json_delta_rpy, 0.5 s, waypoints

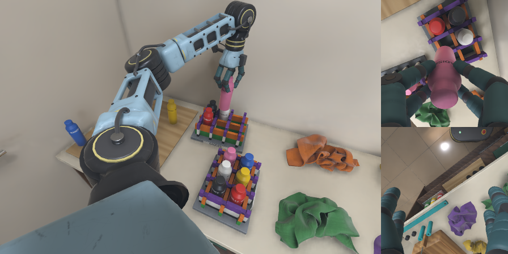R 379 -284 1230, 0 0 -100, 0 100 0, 112, tips 19 -66 131, 19 66 131, -19 66 131, -19 -66 131. L 479 506 1177, -1 -1 -100, 97 25 -1, 21, tips 19 19 130, 19 -19 131, -19 -21 131, -19 21 130. Base. Head 62 45. Camera 92 73 1521, 33 62 -71, 88 -47 0

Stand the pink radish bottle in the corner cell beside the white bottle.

{"right": {"position": {"x": -0.1, "y": -0.1, "z": 0.0}}, "left": {"position": {"x": 63.9, "y": -3.2, "z": -9.6}, "rotation": {"roll": 0.5, "pitch": -0.4, "yaw": 2.1}, "grip": 0.05, "thumb": {"thumb_x": -0.4, "thumb_y": -12.6, "thumb_z": -4.5}, "index": {"index_x": 1.0, "index_y": 21.0, "index_z": -8.9}, "middle": {"middle_x": 1.0, "middle_y": 22.0, "middle_z": -10.0}, "ring": {"ring_x": 1.0, "ring_y": -21.7, "ring_z": -8.8}}, "base": {"forward": -0.1, "left": 0.1, "turn_left": 0.0}}
